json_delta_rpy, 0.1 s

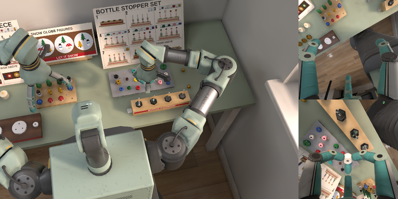R 436 -232 133, 1 0 -100, -35 94 0, 20, tips 0 -19 132, 16 9 132, -16 8 132. L 351 153 375, 0 0 -100, 0 -100 0, 142, tips 0 82 147, 71 -41 147, -71 -41 147. Base. Camera -248 -54 1315, 45 -13 -88, -22 -98 3

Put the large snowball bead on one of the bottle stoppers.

{"right": {"position": {"x": -10.4, "y": -5.3, "z": 5.2}, "grip": 0.04}, "left": {"position": {"x": -0.1, "y": -0.4, "z": 0.1}}}
